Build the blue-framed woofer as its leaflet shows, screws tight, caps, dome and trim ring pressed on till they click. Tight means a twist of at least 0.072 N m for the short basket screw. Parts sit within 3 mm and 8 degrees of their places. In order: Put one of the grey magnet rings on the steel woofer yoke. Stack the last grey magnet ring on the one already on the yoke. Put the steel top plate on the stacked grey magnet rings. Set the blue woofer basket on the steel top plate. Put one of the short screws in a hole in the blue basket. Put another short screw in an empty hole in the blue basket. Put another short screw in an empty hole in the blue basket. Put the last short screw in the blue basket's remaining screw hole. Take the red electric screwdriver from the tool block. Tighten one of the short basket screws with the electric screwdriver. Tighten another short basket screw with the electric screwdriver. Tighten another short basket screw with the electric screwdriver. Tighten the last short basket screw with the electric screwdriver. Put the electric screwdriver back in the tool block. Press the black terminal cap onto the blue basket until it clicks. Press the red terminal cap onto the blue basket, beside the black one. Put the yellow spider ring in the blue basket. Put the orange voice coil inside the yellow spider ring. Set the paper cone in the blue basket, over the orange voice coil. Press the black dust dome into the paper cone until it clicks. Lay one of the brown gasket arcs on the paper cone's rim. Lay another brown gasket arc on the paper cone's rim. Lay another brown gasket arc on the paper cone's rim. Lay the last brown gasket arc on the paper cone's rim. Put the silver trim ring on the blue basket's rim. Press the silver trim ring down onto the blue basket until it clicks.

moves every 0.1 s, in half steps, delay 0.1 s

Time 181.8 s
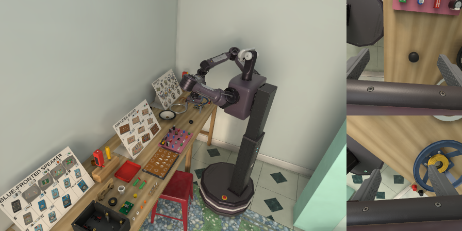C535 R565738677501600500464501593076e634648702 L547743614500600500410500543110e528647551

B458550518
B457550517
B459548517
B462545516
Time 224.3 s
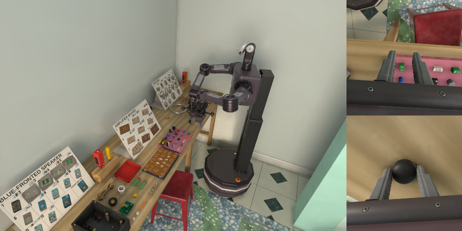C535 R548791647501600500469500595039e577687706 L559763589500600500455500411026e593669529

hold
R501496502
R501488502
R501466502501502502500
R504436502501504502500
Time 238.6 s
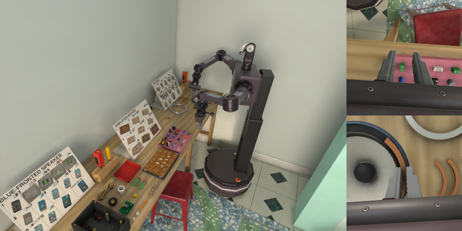C535 R556768721489597478412501548007e624675771 L559763589500600500455500411026e593669529

R503500500501500502500
hold
hold
R500492500
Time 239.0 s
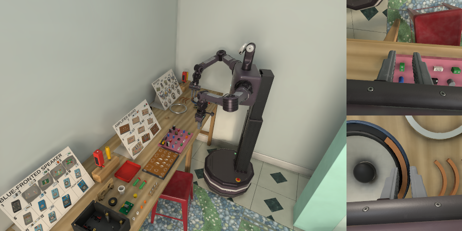C535 R556769721489597478412501548017e624675771 L559763589500600500455500411026e593669529

R500480500
R504474505503500497500
R506476513509498495500
R491490533513496494500e473480486
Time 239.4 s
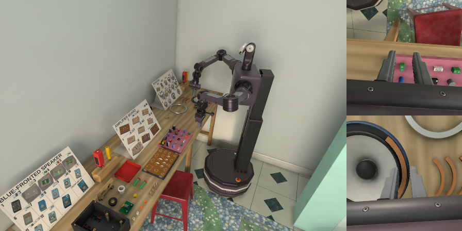C535 R556765722490597480412501548017e624674771 L559763589500600500455500411026e593669529

R467512561515496493500
R447526577516496492500
R443532581516496492500
R451542569516498492500
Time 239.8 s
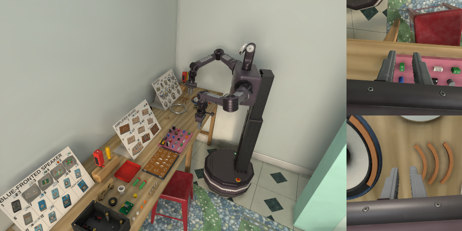C535 R547768736496600491411501545017e617671767 L559763589500600500455500411026e593669528

R467560548515498496500
R483554527510498497500
R496526511
R500504503
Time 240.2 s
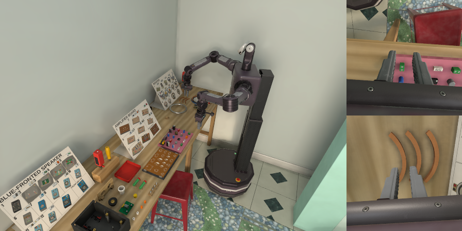C535 R540779745501600500410501544017e605675761 L559763589500600500455500411026e593669528

R504500502501500502500
hold
hold
R503530497
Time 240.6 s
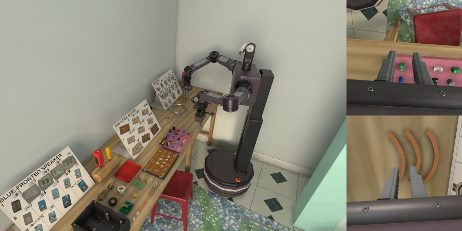C535 R540779746500600500410500544017e605675760 L559763589500600500455500411026e593669528

R505560493
R503560495498498501500
R502542499
R503522500
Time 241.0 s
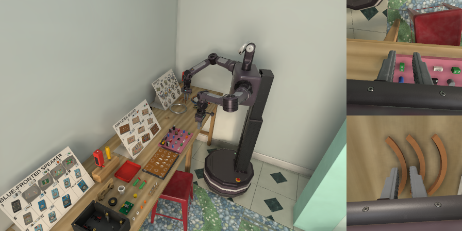C535 R541790745500600500410500543017e603680759 L559763589500600500455500411026e593669528

hold
hold
R502496499501500502483
hold
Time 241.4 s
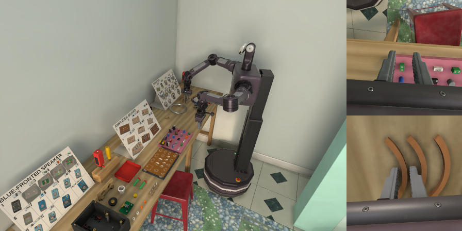C535 R541792745500600500410500543017e603682759 L559763589500600500455500411026e593669528

hold
hold
hold
hold
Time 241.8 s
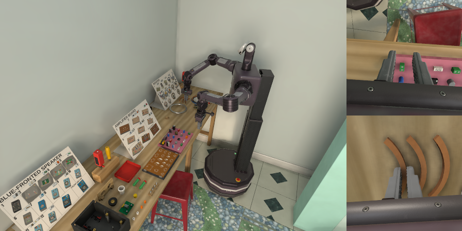C535 R541792745499600500410499543008e603681759 L559763589500600500455500411026e593669528

hold
R503492500
R503480500500504500500
R506454498500526500500
R513434497499548498500
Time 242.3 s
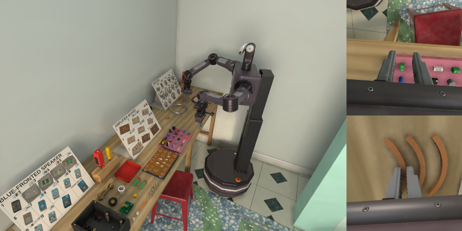C535 R541788745499600500412499547008e603681759 L559763589500600500455500411026e593669528

R522424492499558498500e524472516
R534426488500562500500
R548434483500562500500
R559446480499562498500
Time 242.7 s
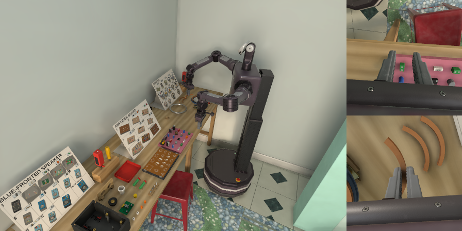C535 R546773743499600500441499581008e610675764 L559763589500600500455500411026e593669528

R566456476499562498500
R571462473499562498500e544486518
R574470473500562500500e544482516
R577476470502562499500
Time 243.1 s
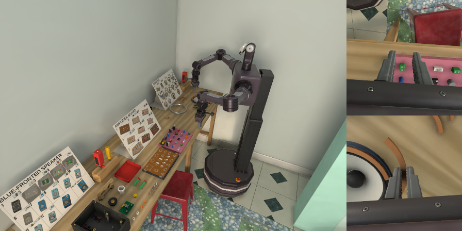C535 R561763737499600500485500599008e622673770 L559763589500600500455500411026e593669528

R580482471499562498500
R576490473499560498500
R562514477499554498500
R546534483499544498500
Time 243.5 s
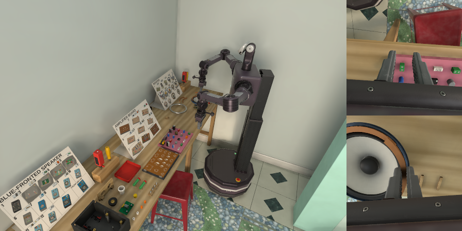C535 R577760731499600500530500595008e633674774 L559763589500600500455500411026e593669528

R525526490499526498500
hold
hold
hold
R503508500503498500500
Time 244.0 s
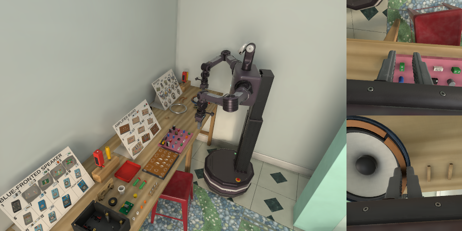C535 R582765730500600500545500589008e636676775 L559763589500600500455500411026e593669529

R506518501
R503520500502498499500
R501516502
R503510500
